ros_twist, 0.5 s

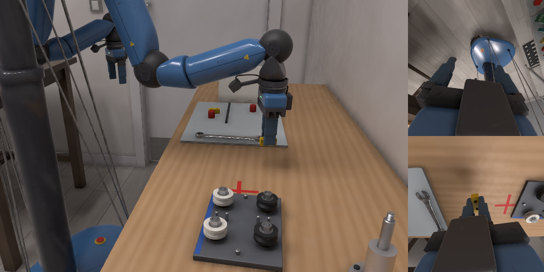R 327 -573 87, 1 1 -100, -55 -83 -1, 15. L 276 250 87, 0 0 -100, 0 -100 0, 94. Base. Camera -268 -1132 427, 54 75 -38, 81 -58 0

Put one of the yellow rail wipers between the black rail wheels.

right_twist: {linear: {x: -0.216, y: -0.207, z: 0.000}, angular: {x: -0.01, y: 0.00, z: -0.24}}
right_gripper: {position: 0.000}
left_twist: {linear: {x: 0.000, y: 0.000, z: 0.000}, angular: {x: 0.00, y: 0.00, z: 0.00}}
left_gripper: {position: 0.094}
cmd_vel: {linear: {x: 0.000, y: 0.000}, angular: {z: 0.000}}
